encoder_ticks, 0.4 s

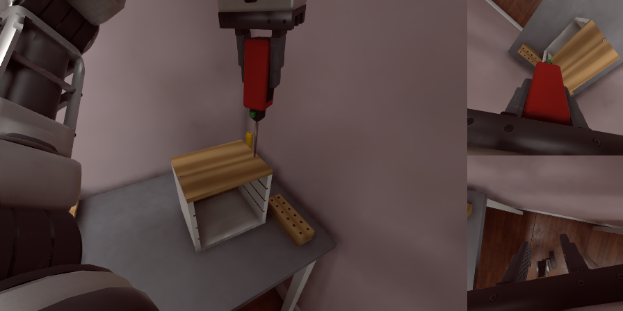R joints 84 68 -68 135 84 -96 -116, 367 -240 1090, 30 0 -95, 0 -100 0, 45. L joints 131 50 -94 98 113 -108 55, 408 241 1277, 17 1 -99, -8 100 -1, 42. Torso joints 471. Base. Head 39 35. Camera 108 56 1361, 64 51 -58, 63 -78 0
3009,2824,1271,3579,3005,957,732,45,3543,2618,980,3163,3337,824,2679,42,471,0,0,2048,2491,2448

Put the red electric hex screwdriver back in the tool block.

3008,2828,1273,3584,3007,958,732,45,3545,2617,982,3165,3339,822,2682,32,471,35,-3,1930,2489,2448
